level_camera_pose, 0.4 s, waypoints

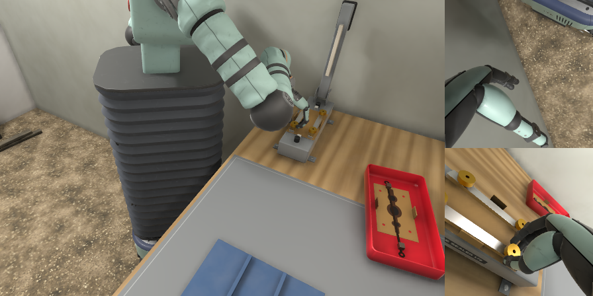R 248 526 772, -1 100 1, 78 1 -62, 19, tips 14 25 105, 20 56 105, 5 56 106. L -320 865 1252, -72 67 18, -69 -71 -13, 81, tips 13 10 103, 18 -89 104, 3 -89 105. Base. Camera 1366, 2 64 77, 100 -3 0
R562632443499600501578501438019t500500500i500500500m500500500 L420716563428567518431429487081t500500500i500500500m500500500 B500500500

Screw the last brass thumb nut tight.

R562632442500600500572500431002t503526489i498486495m500485494 L420717563428567518431429488081 B501500500
